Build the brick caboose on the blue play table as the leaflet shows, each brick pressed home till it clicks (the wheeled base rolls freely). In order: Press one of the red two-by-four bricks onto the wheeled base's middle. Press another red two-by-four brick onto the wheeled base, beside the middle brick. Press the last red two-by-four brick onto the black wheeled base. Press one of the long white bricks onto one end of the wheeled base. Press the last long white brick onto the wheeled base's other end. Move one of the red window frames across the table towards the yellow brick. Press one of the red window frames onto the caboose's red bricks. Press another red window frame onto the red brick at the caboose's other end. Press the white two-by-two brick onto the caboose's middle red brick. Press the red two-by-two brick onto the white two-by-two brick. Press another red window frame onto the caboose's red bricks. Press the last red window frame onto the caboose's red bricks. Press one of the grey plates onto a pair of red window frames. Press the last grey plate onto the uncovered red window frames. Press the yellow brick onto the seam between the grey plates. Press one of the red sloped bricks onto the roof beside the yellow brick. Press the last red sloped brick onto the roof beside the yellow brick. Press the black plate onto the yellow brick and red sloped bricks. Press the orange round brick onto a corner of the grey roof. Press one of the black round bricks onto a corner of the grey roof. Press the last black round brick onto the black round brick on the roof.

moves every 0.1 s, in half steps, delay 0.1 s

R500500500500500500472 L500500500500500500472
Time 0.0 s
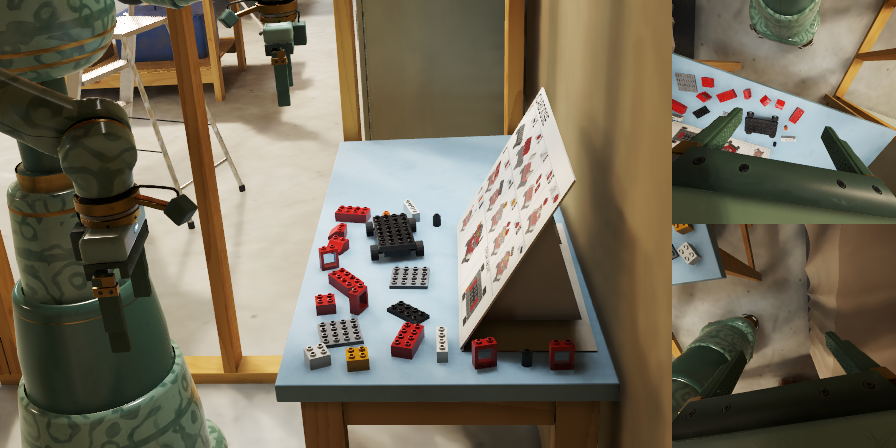C525 R431626461499600500501500400110e371531468 L470606610500600499500501600110e404556640

R502494506500496500500 L497498507500506500500
R506488517500488500500 L495494518500514500500
R514476536500472500500 L487488536501528502500
R524462556500456500500 L481482557501544502500
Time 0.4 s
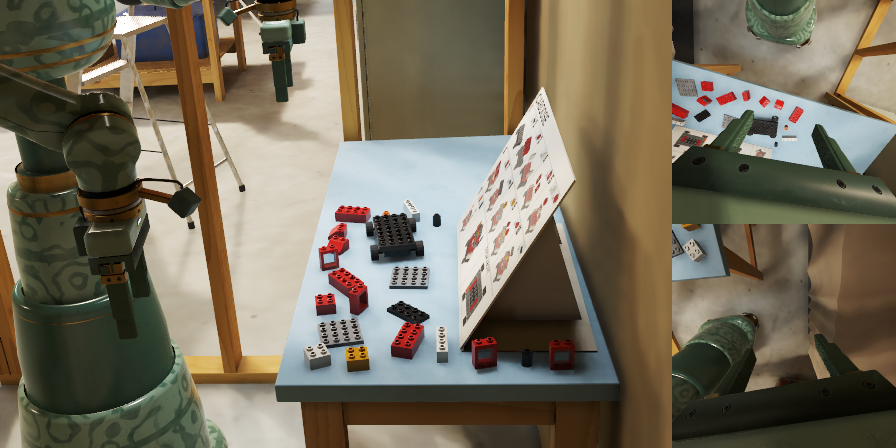C525 R432624464500600500512500401082e372530467 L469604614500600500511500599082e403556643

R528452570500444500500 L478480573500556500500
R531446580500436500500 L476478582500562500500
R535444582500434500500 L474476583500566500500
R535444582500434500500 L474474585501566502500
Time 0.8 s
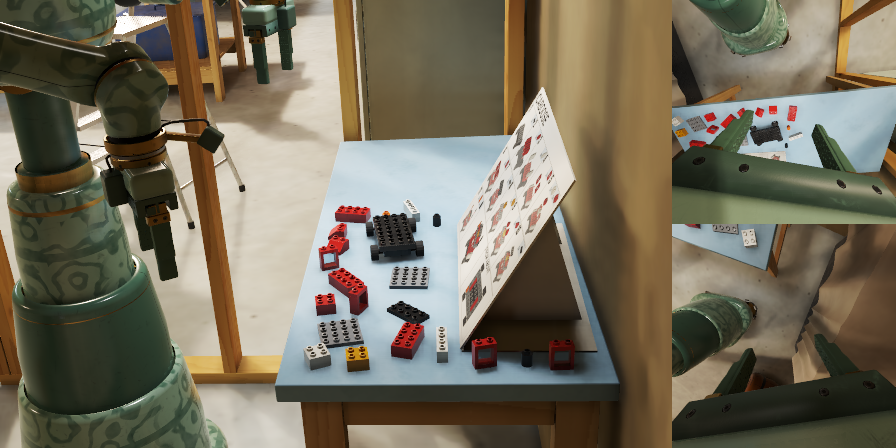C525 R439613481500600499554499416082e376528465 L464600630501600500553500585082e398559657

R535444582500434500500 L474474585501566502500
R534444583503434501500 L475474584501566502500
R534446583503434501500e541518517 L473476584499566503500
R534444583500434500500e546522523 L474476585499568503500
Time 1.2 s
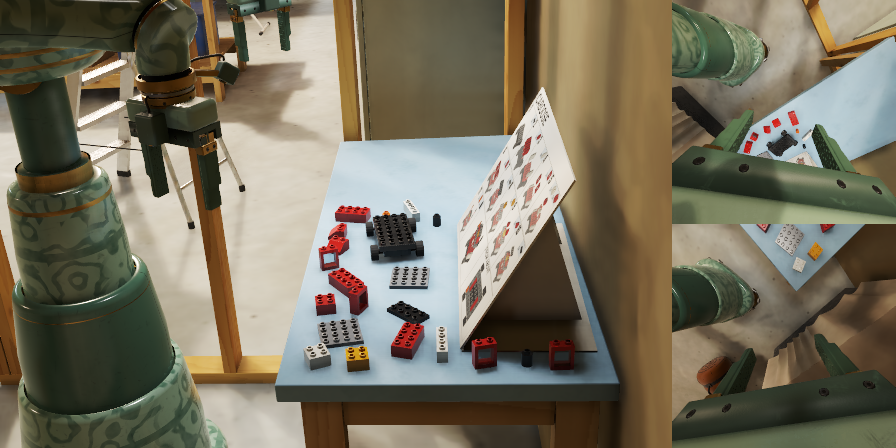C525 R447600500500600500590500457082e384529467 L458594650500600500590500544082e393557674

R532446581500436500500 L474476583500564500500
R531450575500440500500 L477476576500560500500
R525462558500454500500 L481482559501548502500
R517474539500470500500 L488488541501532502500
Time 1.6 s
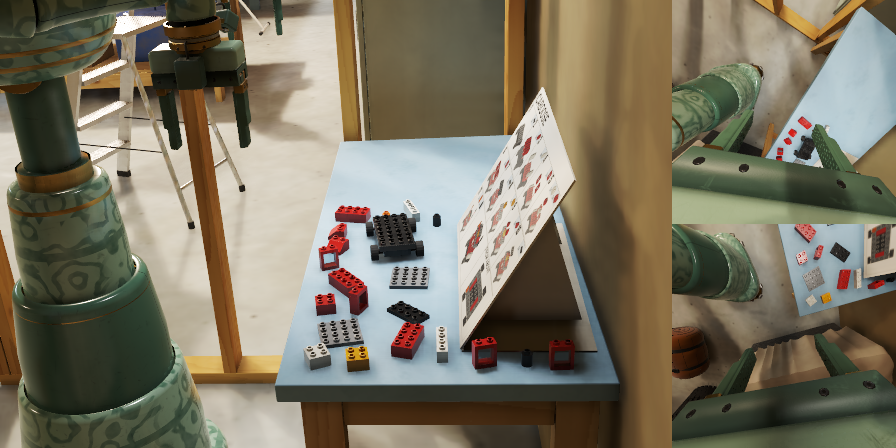C525 R453591514500600499600500493082e394533472 L454589664500600500600500508082e388552688

R508486521501484502500 L493494519500516500500
L497496507
hold
R500500500502500499500
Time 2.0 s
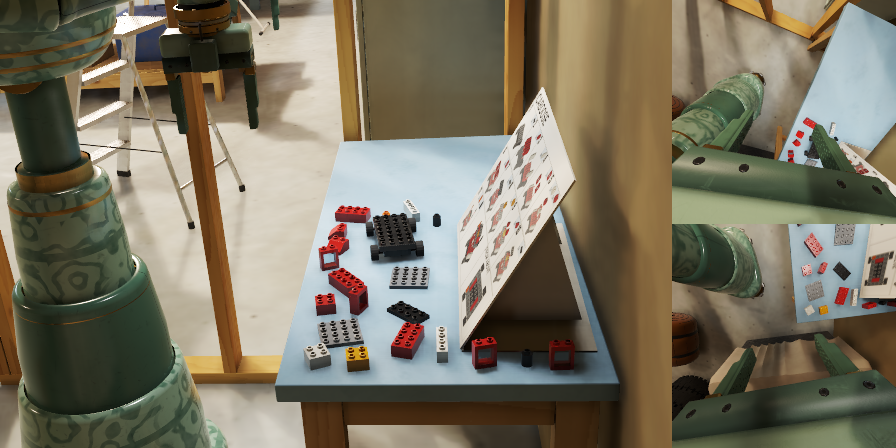C525 R454589516499600500600501500082e397533473 L453589666500600500600500501082e386550691

hold
hold
hold
R498502501 L500502500e503500508
R498510501e506502494 L500510500e507494526
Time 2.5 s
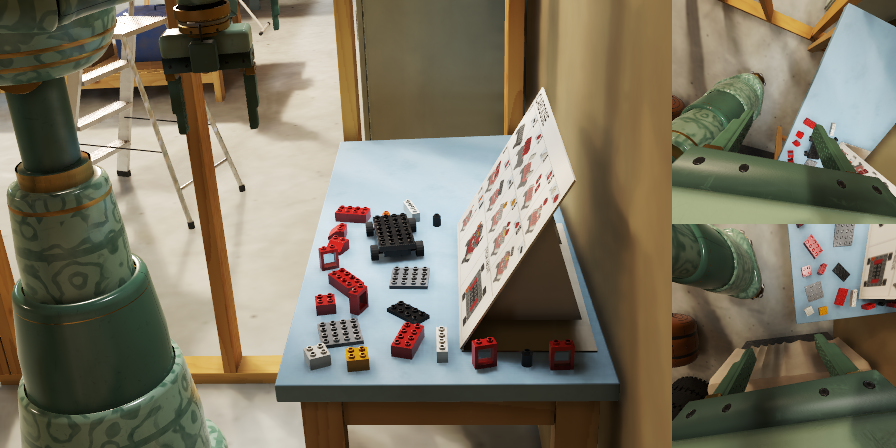C525 R454589516500600500600500501082e397533473 L453589666500600500600500501082e387550691

R500520500e510502489 L500520500e511492540
R502528499e511510488 L500530500e512498542
R500538500e510522489 L500538500e512508537
R498546501e507530493 L500546500e511514533
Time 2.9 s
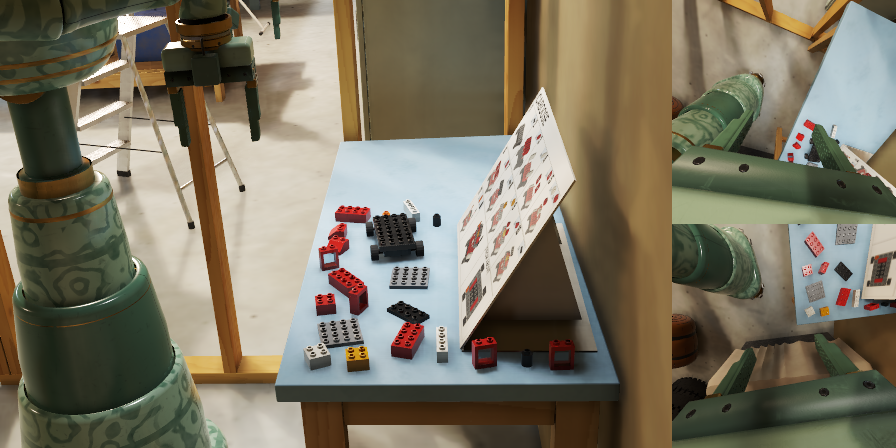C525 R454596516500600500600500500082e399536471 L453595666500600501600500501082e389550699

R499552498e506534494 L500550500e510518527
R500548500e507534496 L500548500e508522521
R498544501e507534496 L498544501e507524519
R500540500e506534494 L500540500e508526516
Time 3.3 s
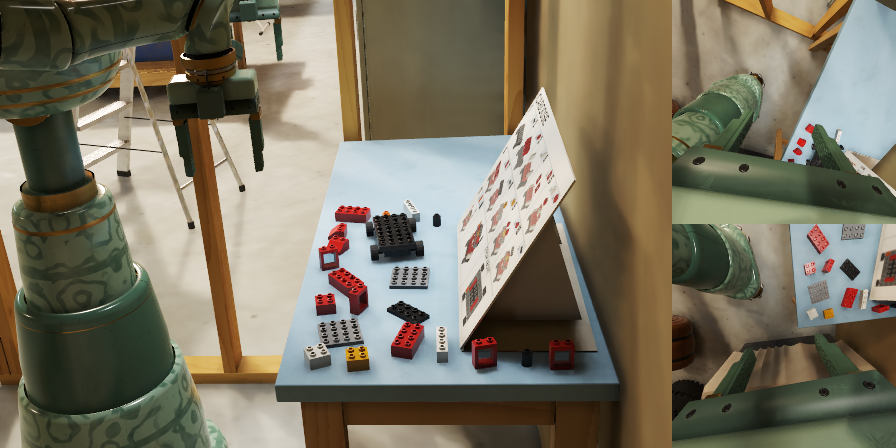C525 R454607516500600500600500500082e400543470 L453607666500600500600500501082e391555704

R499542498e504536495 L500540500e509528514
R500542500e505536497 L500542500e509528514
R498544501e505536497 L500544500e507528512
R498540501e505536497 L500542500e507528512
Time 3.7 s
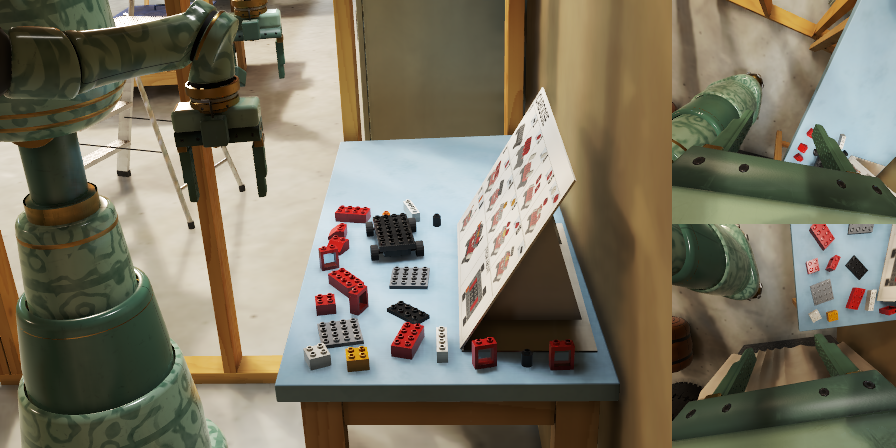C525 R454616516500600500600500500082e401551469 L453616666500600500600500501082e393561707

R500540500e505536497 L498540501e507528512
R500540500e507536496 L500538500e507528512
R499542498e507536496 L500540500e508530509
R499542498e505536497 L500542500e508530509
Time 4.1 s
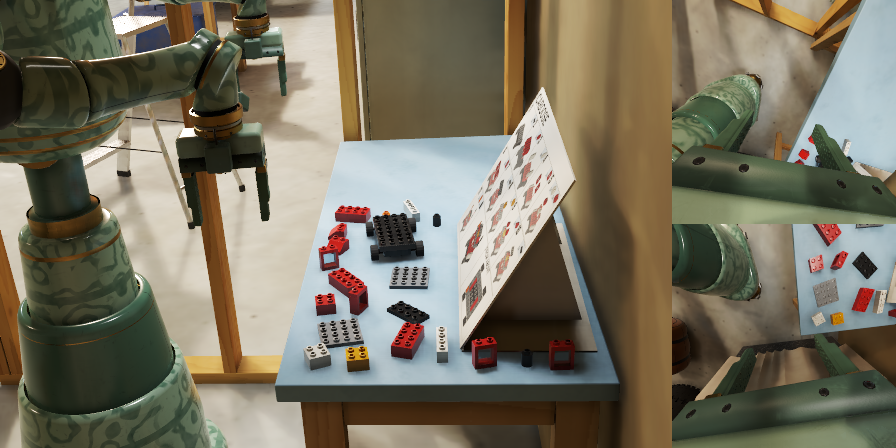C525 R454625516500600500600500500082e402559468 L453624666500600500600500501082e395567709

R500542500e505538497 L500542500e508530509
R500540500e507538496 L498540501e508530509
R500540500e507536496 L500542500e508530509
R498540501e507536496 L500542500e508530509
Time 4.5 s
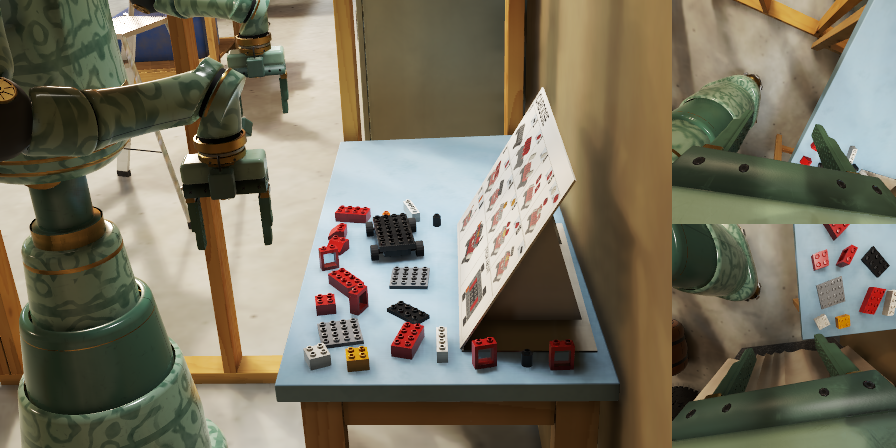C525 R454635516500600500600500500082e403567467 L453635666500600500600500501082e396574711

R500542500e507536496 L500542500e509530511
R500542500e507536496 L499540498e509528511
R500540500e507534496 L500538500e511526510
R500532500e508530495 L498534501e510522512
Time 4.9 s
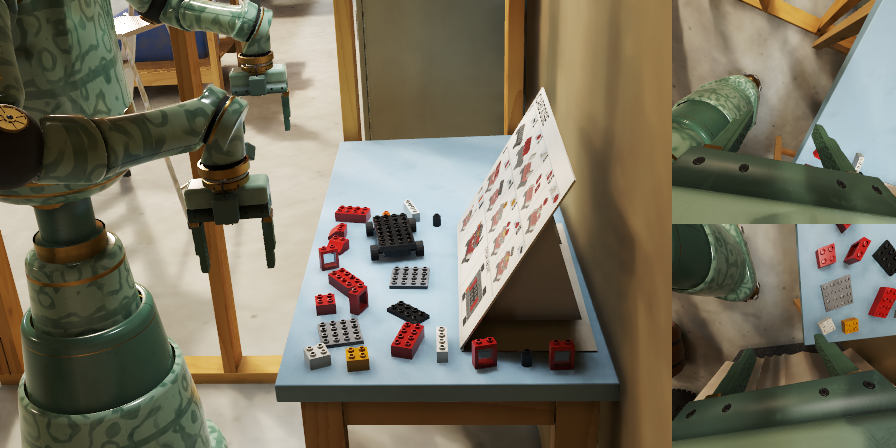C525 R454643516500600500600500500082e404574466 L453642666500600500600500501082e398580713

R500524500e507526493 L500524500e510518512
R499514498e506514494 L500514500e509508511
L500504500e506498506
R498500501
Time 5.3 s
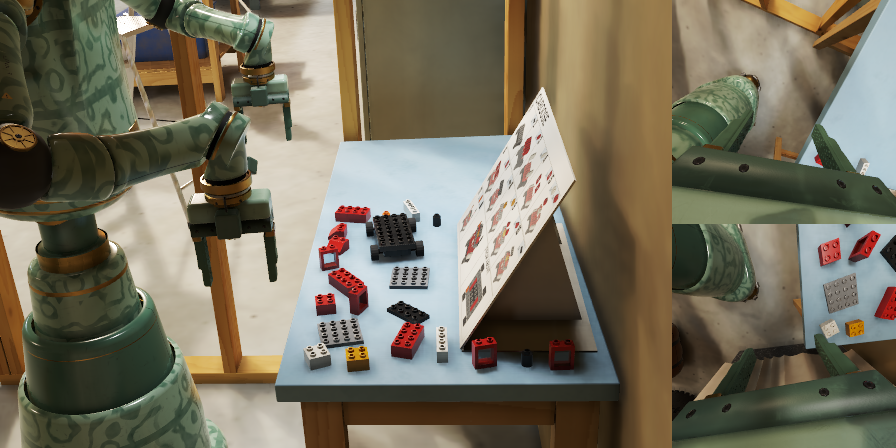C525 R454646516500600500600500500082e405577465 L453646666500600500600500501082e400582716

hold
hold
hold
hold
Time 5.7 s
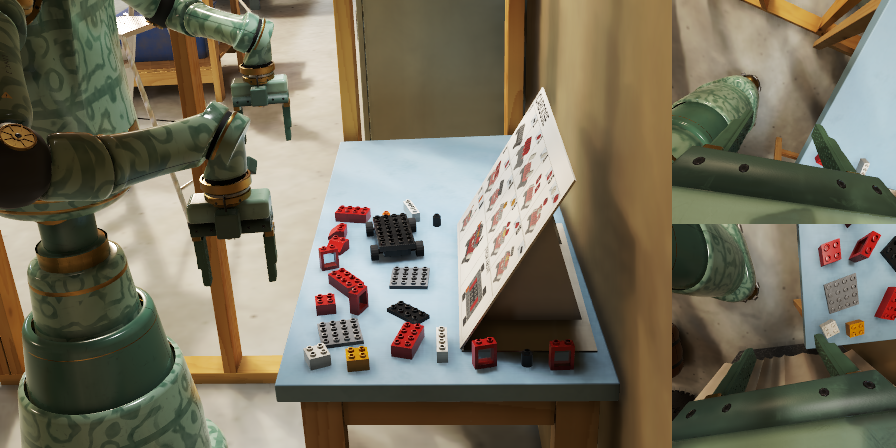C525 R454646516500600500600500500082e405577465 L453646666500600500600500501082e400582715

B503499503
B507497508
B511495513
B515493517
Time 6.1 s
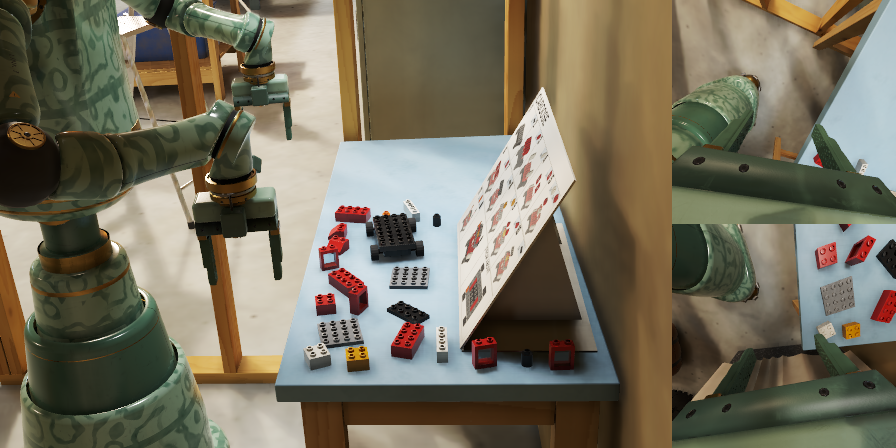C525 R458646517500600500600500503082e411577464 L454646667500600500600500503082e400582715

B520491521
B523489524
B526488528
B529488531
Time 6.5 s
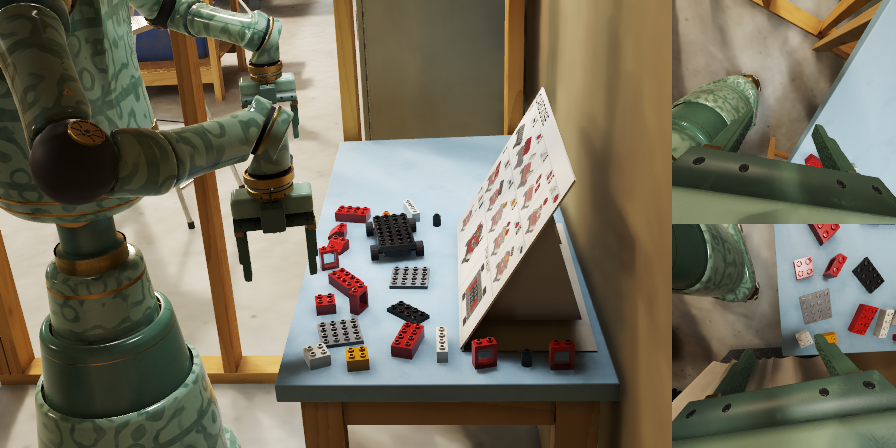C525 R473646519500600500600500510082e429578464 L458646669500600500599500510082e401582713

B531487533
B532486535
B533485537
B533485536
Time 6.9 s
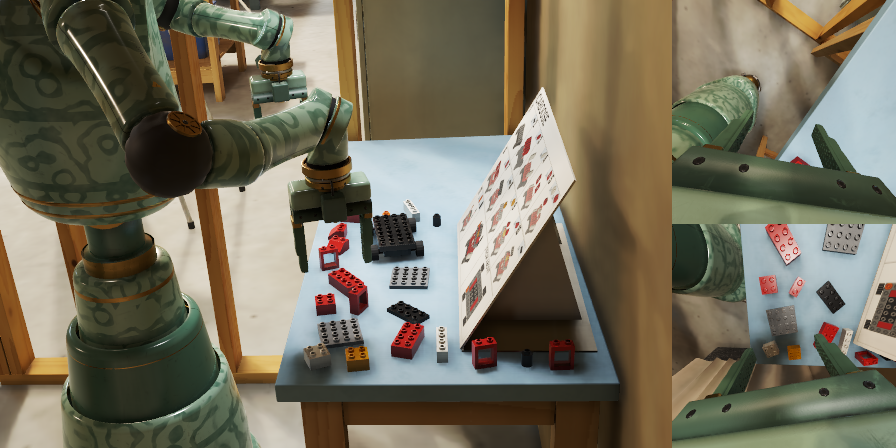C525 R494646525500600500598500520082e456578465 L463646672500600500598500521082e402582710

B533486535
B532487534
B530487533
B528488530
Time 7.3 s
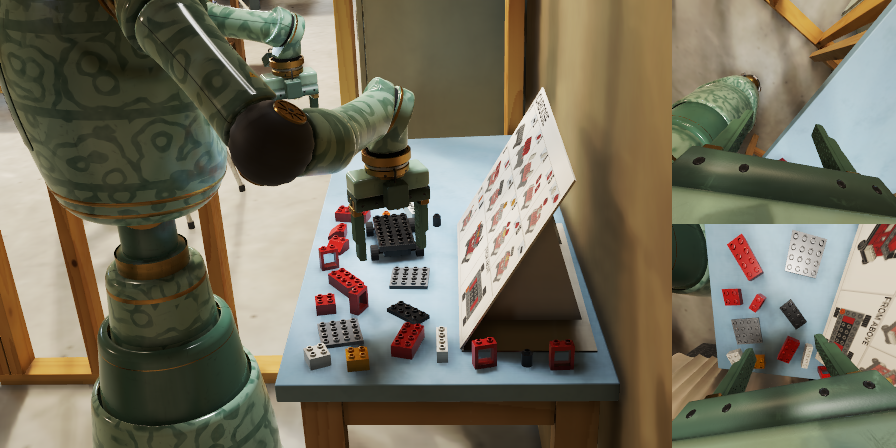C525 R516646534500600500595500531082e482578469 L469646676500600500595500532082e403582707

B525489527
B522490524
B518492520
B514494515
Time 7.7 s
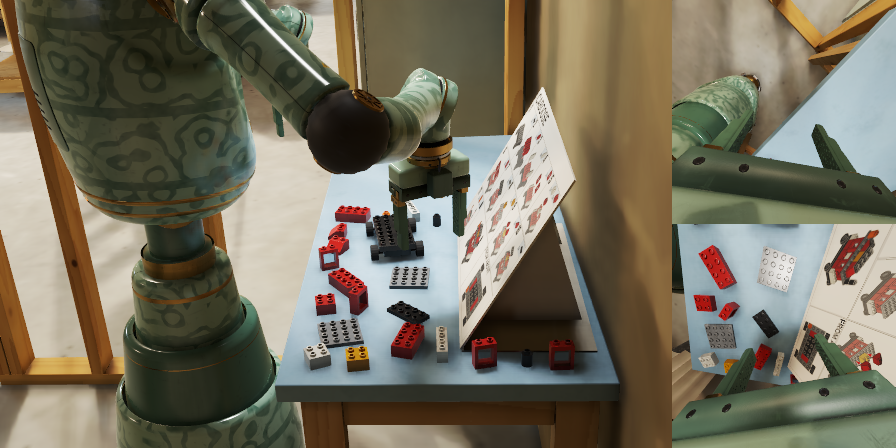C525 R527646539500600500593500537082e500578474 L471646679500600500593500537082e405582705

B510495510
B505497506
hold
hold
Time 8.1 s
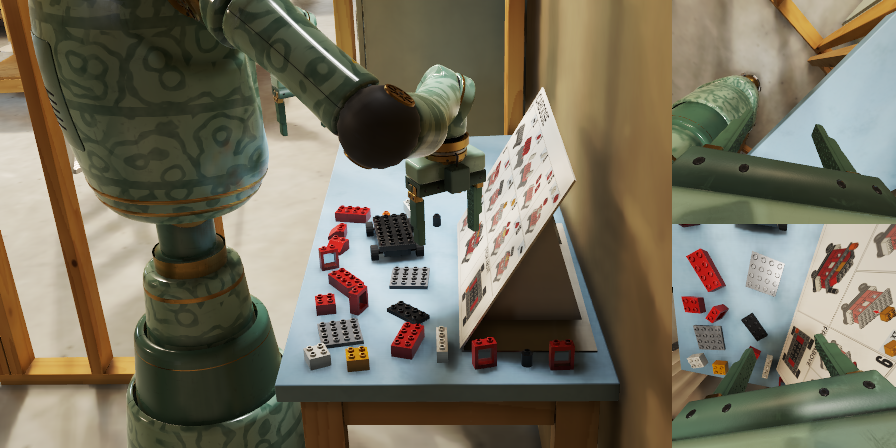C525 R531646541500600500592500539082e505578475 L472646679500600500592500539082e405582705

hold
hold
hold
hold
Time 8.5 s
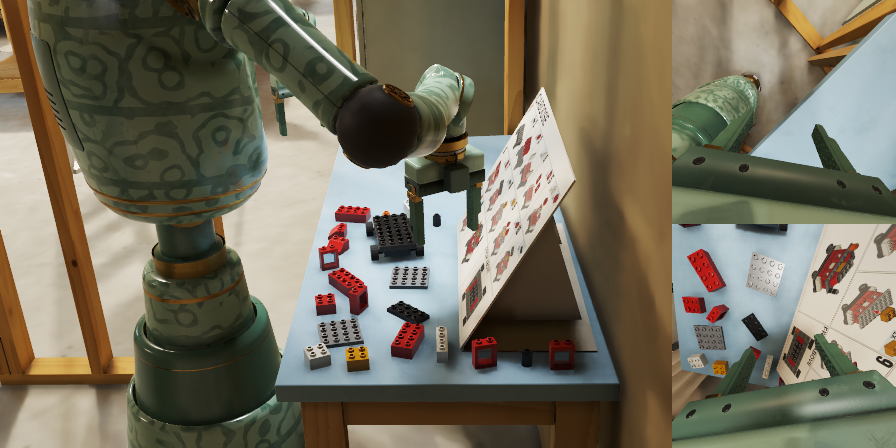C525 R531646541500600500592500539082e505578475 L472646679500600500592500539082e405582705

hold
R494494490500492500500 L506488484500506500500
R485494476500480500493 L516480466500514500500
R475516457500466500500 L529486437500526500500
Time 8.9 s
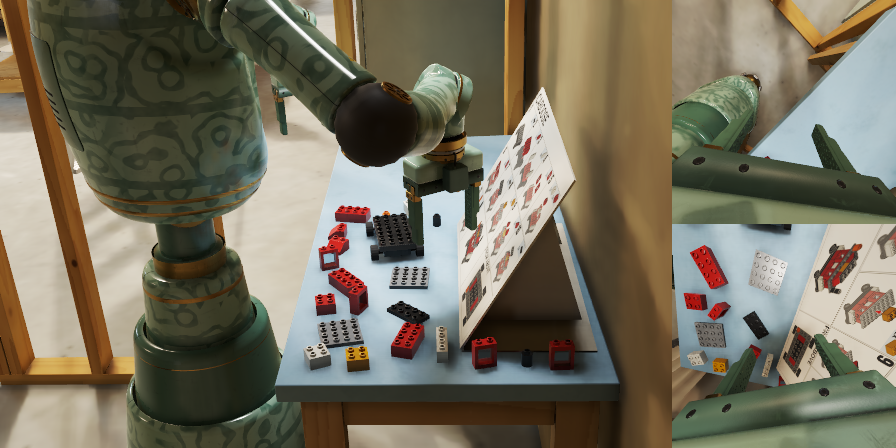C525 R529645539500600500589500545081e504576473 L474644676500600500594500535082e407583704

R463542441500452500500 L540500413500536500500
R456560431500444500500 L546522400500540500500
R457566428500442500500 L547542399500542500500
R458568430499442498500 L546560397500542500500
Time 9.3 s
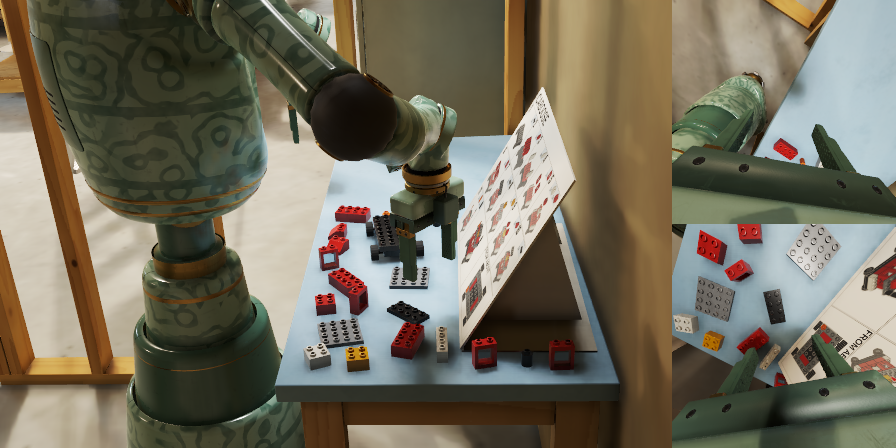C525 R521657525500600500566500575075e497570465 L483648656500600500600500507082e422594695

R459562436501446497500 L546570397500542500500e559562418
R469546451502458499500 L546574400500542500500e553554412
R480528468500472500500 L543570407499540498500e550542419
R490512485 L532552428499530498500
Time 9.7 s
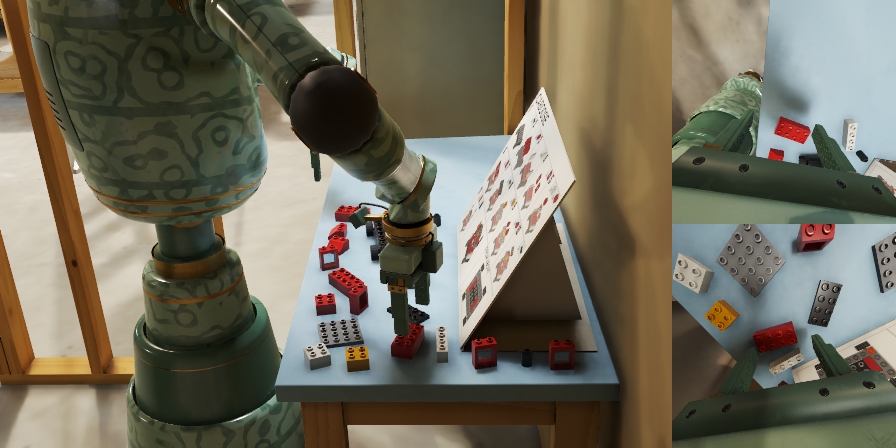C525 R514667514500600500539500592075e494567461 L493663635499600500597501476082e435605677

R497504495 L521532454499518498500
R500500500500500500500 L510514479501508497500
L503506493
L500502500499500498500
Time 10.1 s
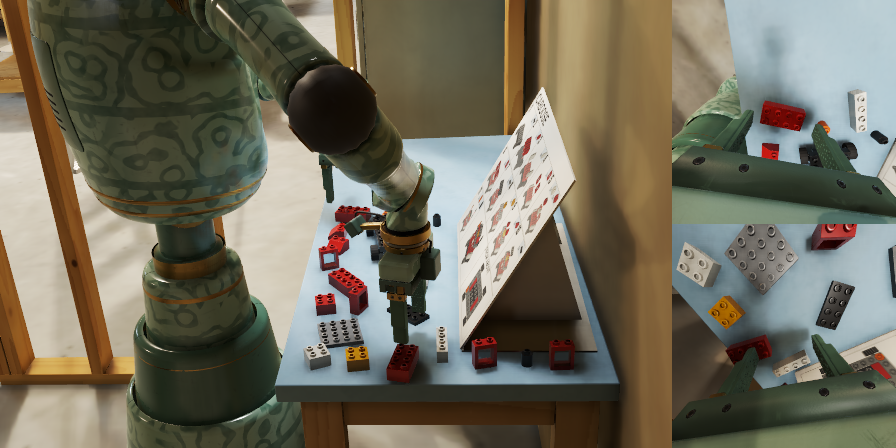C525 R514668514500600500537500593075e494567461 L496668629500600501595500468082e438607672

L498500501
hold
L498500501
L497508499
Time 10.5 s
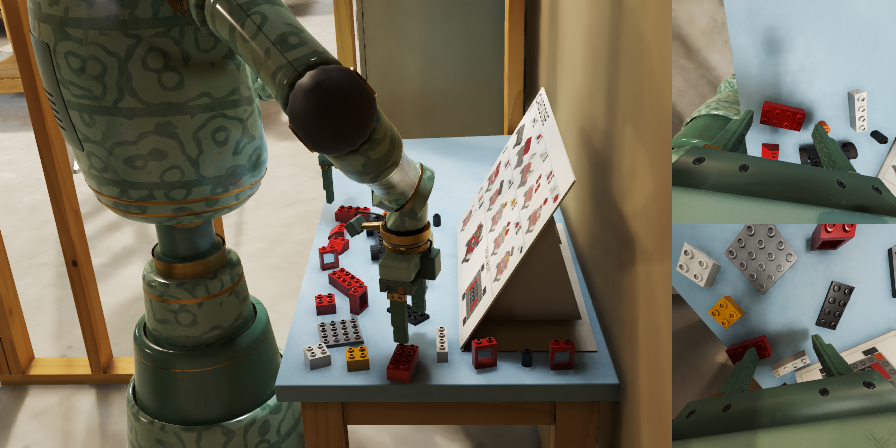C525 R514668514500600500538500593075e494567461 L496668629500600500595500468082e438607672

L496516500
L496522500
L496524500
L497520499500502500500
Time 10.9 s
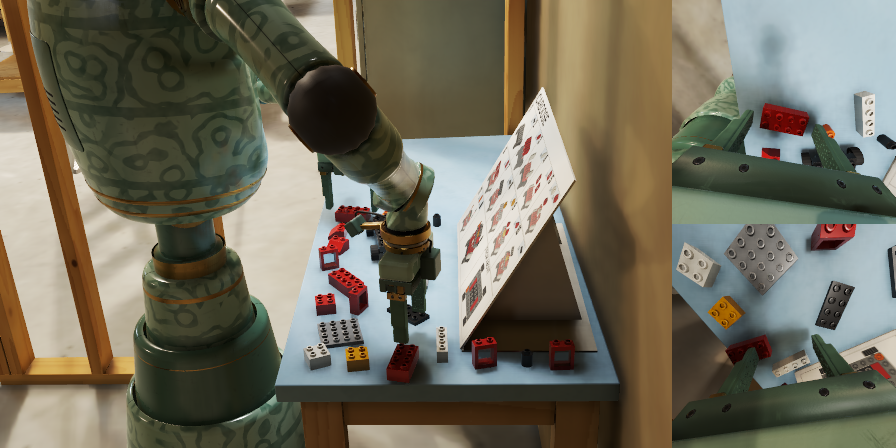C525 R514668514500600500538500593075e494567461 L495672629500600500595500468082e437608671

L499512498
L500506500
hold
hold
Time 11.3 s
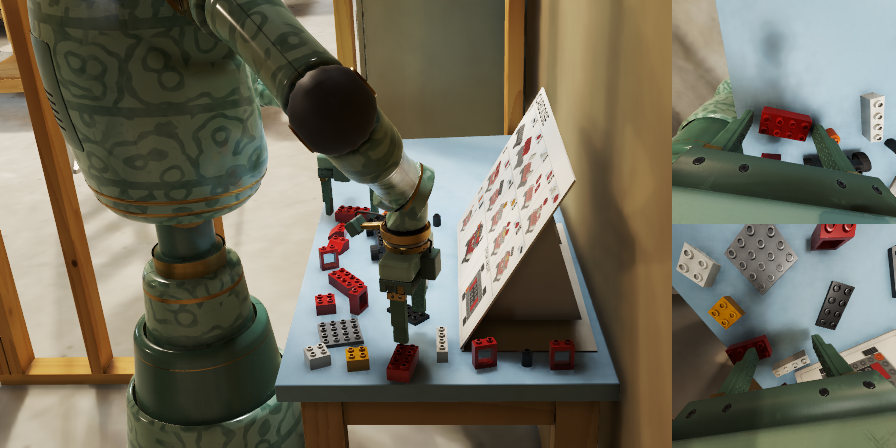C525 R514668514500600500538500593075e494567461 L495674629500600500594500467082e437608671

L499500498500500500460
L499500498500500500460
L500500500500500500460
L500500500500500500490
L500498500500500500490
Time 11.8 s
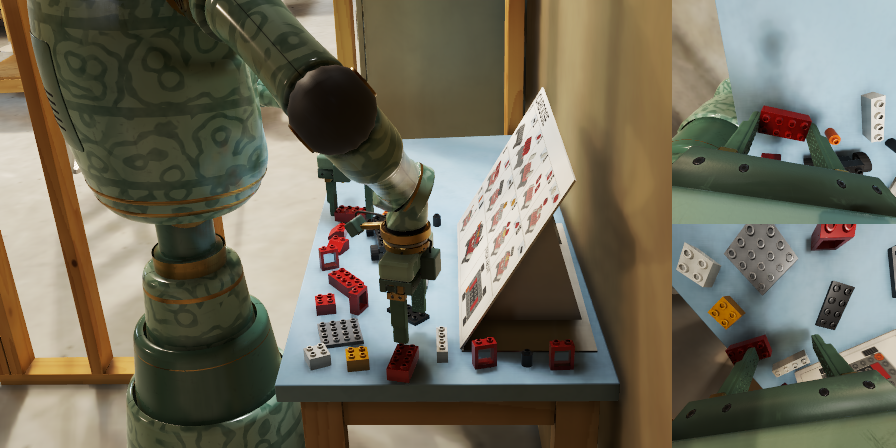C525 R514668514500600500538500593075e494567461 L495674628500600500594500467063e437608671

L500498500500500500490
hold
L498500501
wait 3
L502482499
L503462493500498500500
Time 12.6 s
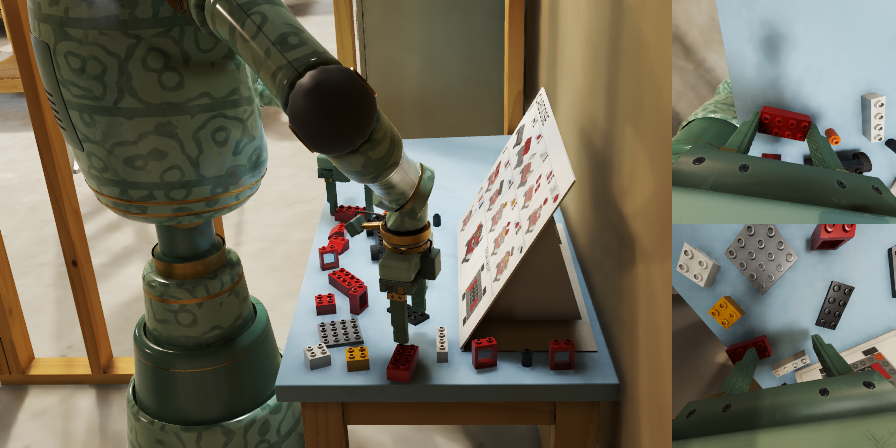C525 R514668514500600500538500593075e494567461 L495672628500600500594500467063e437608671

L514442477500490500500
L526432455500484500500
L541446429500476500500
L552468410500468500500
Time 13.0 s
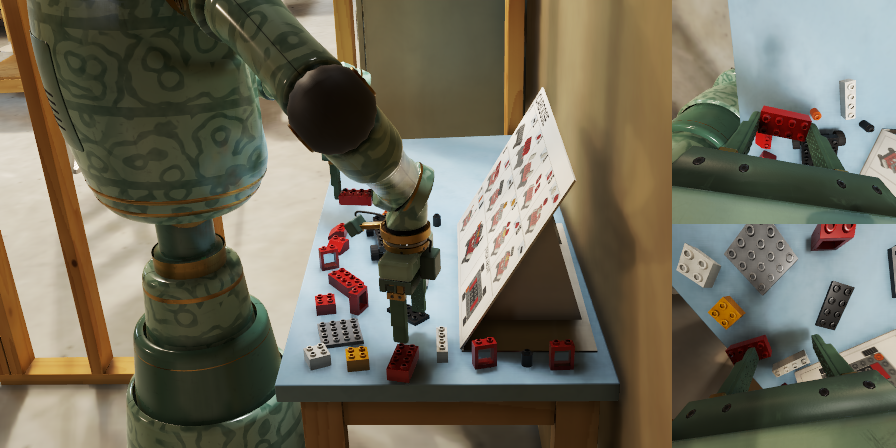C525 R514668514500600500538500593075e494567461 L500661620500600500597500478063e444607666

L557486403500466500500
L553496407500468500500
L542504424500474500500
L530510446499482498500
